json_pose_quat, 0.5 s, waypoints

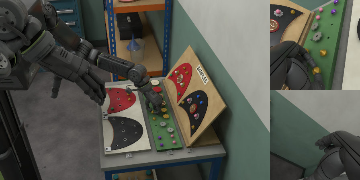R 365 -389 546, 0 0 -100, 100 0 0, 81, tips 13 -10 103, 18 89 104, 3 90 105, -11 90 102, -24 88 86. L 528 172 4, 0 0 -100, -83 56 0, 6, tips 14 -25 91, 15 -50 92, 6 -36 59, -8 -34 53, -18 -33 48. Base. Camera 517 -872 923, -5 80 -60, 100 5 -2
{"right": {"position": [0.365, -0.389, 0.546], "rotation": [0.002, -0.707, -0.708, 0.000], "gripper": 0.081, "thumb": [0.013, -0.010, 0.103], "index": [0.018, 0.089, 0.104], "middle": [0.003, 0.090, 0.105], "ring": [-0.011, 0.090, 0.102], "little": [-0.024, 0.088, 0.086]}, "left": {"position": [0.528, 0.172, 0.004], "rotation": [0.002, -0.467, 0.884, 0.001], "gripper": 0.006, "thumb": [0.014, -0.025, 0.091], "index": [0.015, -0.050, 0.092], "middle": [0.006, -0.036, 0.059], "ring": [-0.008, -0.034, 0.053], "little": [-0.018, -0.033, 0.048]}, "base": [0.000, 0.000, 0.000]}

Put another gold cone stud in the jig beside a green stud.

{"right": {"position": [0.365, -0.390, 0.545]}, "left": {"position": [0.482, 0.160, 0.041], "rotation": [-0.002, -0.416, 0.909, 0.001], "gripper": 0.003, "thumb": [0.015, -0.026, 0.090], "index": [0.015, -0.047, 0.091]}}
